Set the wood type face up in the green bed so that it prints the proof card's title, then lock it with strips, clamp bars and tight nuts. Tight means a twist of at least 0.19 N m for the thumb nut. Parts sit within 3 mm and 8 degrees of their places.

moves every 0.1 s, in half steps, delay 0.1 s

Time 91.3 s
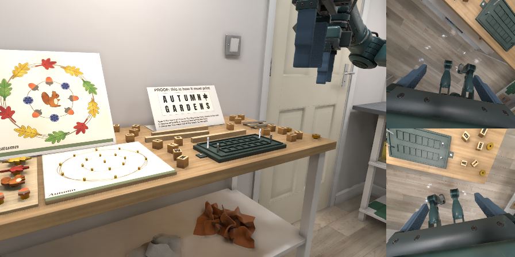C514 R585511416501600500554500584110e638489459 L546502351500600499555501584110e532479285

hold
B504500501
B515500504
B530500508
B544501511
B554501513
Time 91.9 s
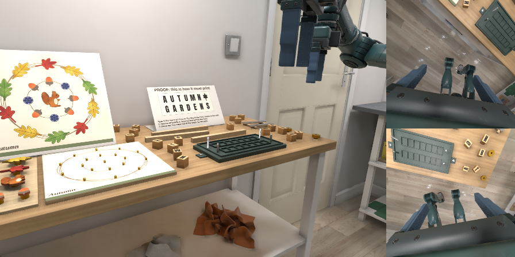C514 R577511419500600500553500585110e631489462 L539501354499600499554501584110e527479287

B560501515
B562501516
B558501515
B551501513
B540501510
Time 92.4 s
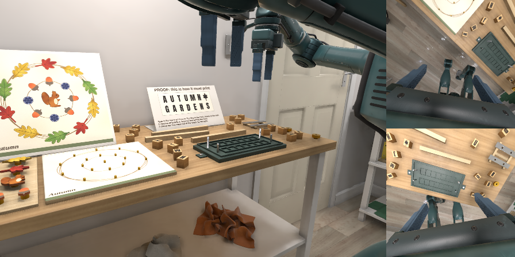C514 R545512432501600500548500588110e598489477 L511502364500600499549501587110e504479296

B527501507
B512500503
hold
hold
hold
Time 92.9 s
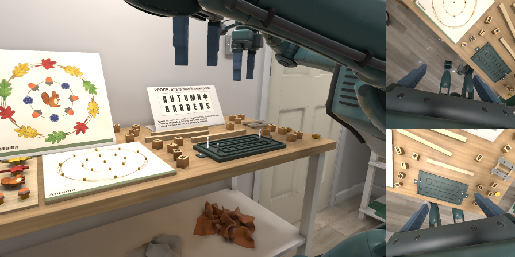C514 R536511435501600500546500589110e584489482 L503501367500600499547501588110e494479300

hold
hold
hold
R503508526500504500500e526490511 L495516526500490500460e502486514
R505516555500508500500e552482522 L487532558500480500460e504472530
R507524583500512500500e572480527 L483546586500470500460e507458552
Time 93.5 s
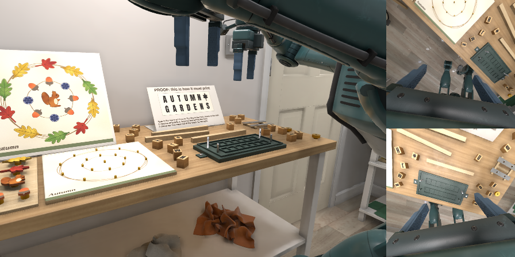C514 R536512437501600500547500588110e587488483 L502503369500600499545501589110e495478300

R507528598500514500500e578480525 L477554602500464500460e504470572
R507528604501514502500e575490522 L475560609500460500460e498494588
R508528606501514502500e561508518 L476564611502460499460e498512596
R508530602501514502500e548522515 L475564609502460499462
R508530593500514500500e539522512 L475564609502460501500
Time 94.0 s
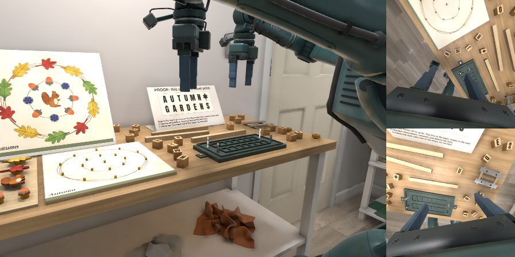C514 R538519462500600500557500582110e605485489 L497517394500600499515501599064e495473320

R506526573500512500500e527512507 L477564609501460502500
R504520551 L477564609500460500500
R501510525 L477562602502462499500
R500504506500502500500 L480558591502464499500
L486546568500474500500
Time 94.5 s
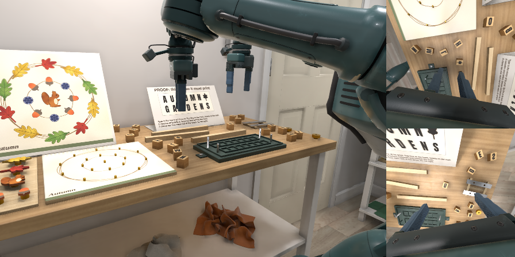C514 R539525479500600499564500577110e612489491 L490533422500600499479501598035e501482348

L491532542501484502500
L495516520
hold
hold
hold
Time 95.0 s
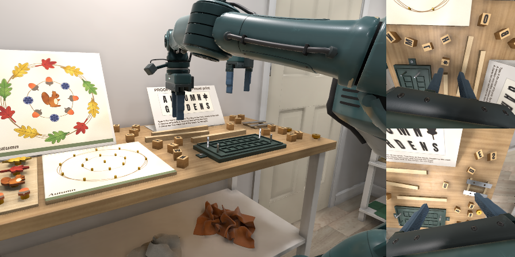C514 R539525478500600500564500577110e612489491 L488540433500600499466500594035e507487360

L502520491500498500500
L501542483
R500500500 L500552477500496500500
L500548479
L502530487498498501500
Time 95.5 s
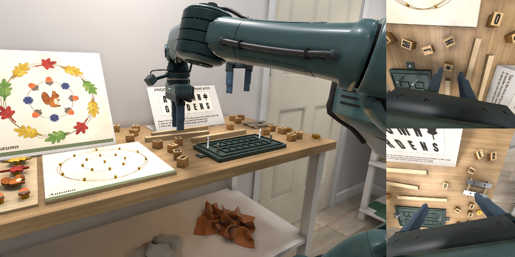C514 R539525478500600500564500577110e612489491 L488548429500600500464500593035e504490356

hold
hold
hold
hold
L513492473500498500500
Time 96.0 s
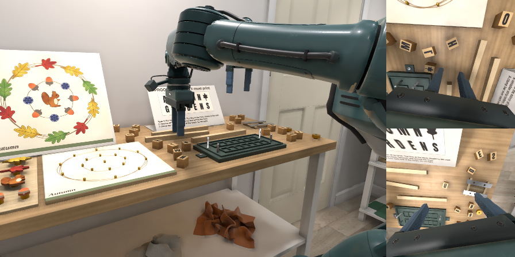C514 R539525478500600500564500577110e612489491 L489551428499600499464501593035e503491355

L527486451500494500500
L530496444502494501500
L526512453500496500500
L516514470
L505506490500498500500
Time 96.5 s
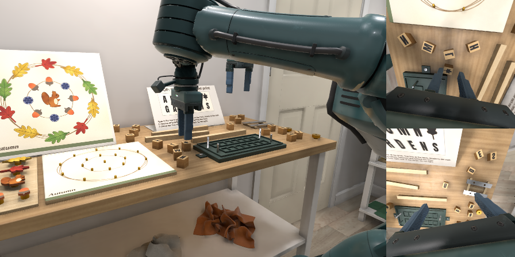C514 R539525478500600499564500577110e612489491 L495551417499600499460501592035e497488343

hold
L500500500
L500502500
L500516500
L502530499499502498500
L502532499
